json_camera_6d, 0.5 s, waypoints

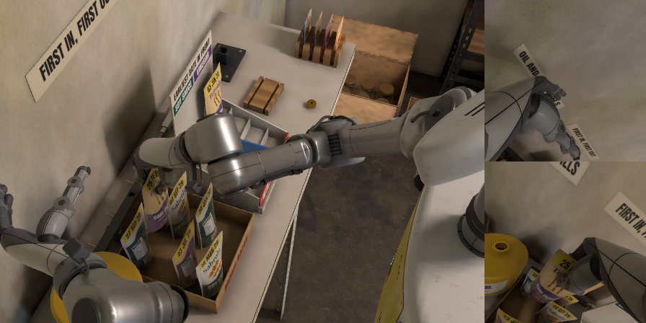R -178 50 1195, -13 57 81, -94 -34 9, 1, tips 17 39 135, 25 57 136, 7 56 135, -12 52 132. L -275 27 804, -9 -80 59, 97 -21 -14, 104, tips 9 10 133, 25 -112 135, 7 -113 135, -11 -113 131. Base. Camera 1294, 0 -61 -79
{"right": {"position": [-0.178, 0.050, 1.195], "rotation": [-0.326, 0.747, -0.579, -0.936, -0.342, 0.086], "gripper": 0.001, "thumb": [0.017, 0.039, 0.135], "index": [0.025, 0.057, 0.136], "middle": [0.007, 0.056, 0.135], "ring": [-0.012, 0.052, 0.132]}, "left": {"position": [-0.275, 0.027, 0.804], "rotation": [-0.238, -0.557, -0.795, 0.967, -0.209, -0.144], "gripper": 0.104, "thumb": [0.009, 0.010, 0.133], "index": [0.025, -0.112, 0.135], "middle": [0.007, -0.113, 0.135], "ring": [-0.011, -0.113, 0.131]}, "base": [0.000, 0.000, 0.000]}

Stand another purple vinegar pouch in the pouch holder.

{"right": {"position": [-0.086, -0.088, 1.301], "rotation": [-0.335, 0.748, -0.573, -0.924, -0.381, 0.042], "gripper": 0.000, "thumb": [0.018, 0.048, 0.132], "index": [0.024, 0.052, 0.134], "middle": [0.006, 0.053, 0.134], "ring": [-0.012, 0.052, 0.131]}, "left": {"position": [-0.274, 0.025, 0.805], "rotation": [-0.237, -0.558, -0.795, 0.968, -0.208, -0.142], "gripper": 0.104, "thumb": [0.009, 0.010, 0.133], "index": [0.025, -0.112, 0.135], "middle": [0.007, -0.113, 0.135], "ring": [-0.011, -0.113, 0.131]}, "base": [0.000, 0.000, 0.000]}
